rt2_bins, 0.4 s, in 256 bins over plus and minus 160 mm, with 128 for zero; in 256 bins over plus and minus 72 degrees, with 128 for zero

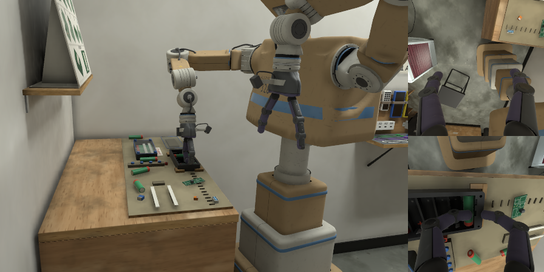R 336 -153 27, 5 25 -97, 16 95 26, 14, tips 0 -15 127, 0 16 130. L 279 254 233, 0 0 -100, 0 -100 0, 126, tips 0 75 146, 0 -74 147. Base. Camera 757 848 413, -42 -88 -25, -91 42 4

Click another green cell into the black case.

0 129 128 134 128 128 128 216 128 125 130 128 129 128 128 128 128 128 128 128 0 128 128 128 128 128 128 128 128 128
